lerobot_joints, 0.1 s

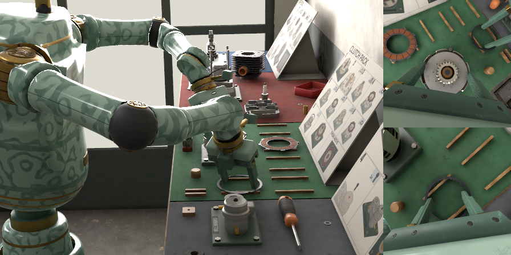R joints 87 39 -93 95 -118 68 -22, 548 -118 870, 20 34 -92, 87 -49 0, 69. L joints 91 42 -95 114 -134 64 17, 519 88 922, 38 -39 -84, -70 -71 1, 101. Torso joints 293. Base. Camera 470 -1547 1499, -2 95 -33, 100 1 -3
{"right_j1.pos": 86.8, "right_j2.pos": 38.6, "right_j3.pos": -92.8, "right_j4.pos": 95.5, "right_j5.pos": -118.3, "right_j6.pos": 67.6, "right_j7.pos": -21.6, "right_grip.pos": 62, "left_j1.pos": 91.5, "left_j2.pos": 42.5, "left_j3.pos": -94.9, "left_j4.pos": 113.9, "left_j5.pos": -134.3, "left_j6.pos": 63.7, "left_j7.pos": 16.9, "left_grip.pos": 92, "t1.pos": 292.5, "forward.pos": 0.0, "left.pos": 0.0, "turn_left.pos": 0.0}

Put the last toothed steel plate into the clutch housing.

{"right_j1.pos": 86.9, "right_j2.pos": 38.7, "right_j3.pos": -92.8, "right_j4.pos": 95.6, "right_j5.pos": -118.3, "right_j6.pos": 67.7, "right_j7.pos": -21.6, "right_grip.pos": 75, "left_j1.pos": 91.5, "left_j2.pos": 42.5, "left_j3.pos": -94.9, "left_j4.pos": 114.0, "left_j5.pos": -134.2, "left_j6.pos": 63.8, "left_j7.pos": 17.0, "left_grip.pos": 100, "t1.pos": 292.6, "forward.pos": 0.0, "left.pos": -0.1, "turn_left.pos": 0.0}
